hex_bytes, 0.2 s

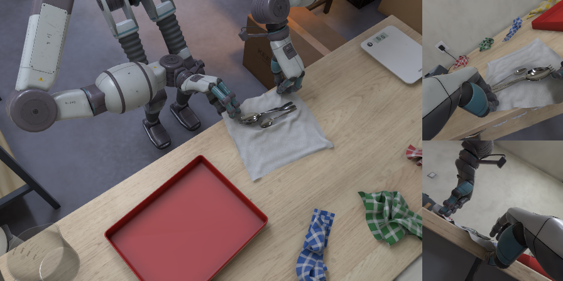R 57 932 640, 61 46 -64, 31 -89 -34, 43, tips 21 26 153, 30 89 155, 5 90 154. L 221 914 719, 0 100 -1, -65 0 76, 0, tips 19 -51 153, 31 -57 153, 7 -64 155. Base. Camera 1790, 0 87 50, 100 0 0

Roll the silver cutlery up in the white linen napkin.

80581B7E4800800800BAD80081F8018007F18008007F2800800800800800800800FFF800800800800800800800800800800800800
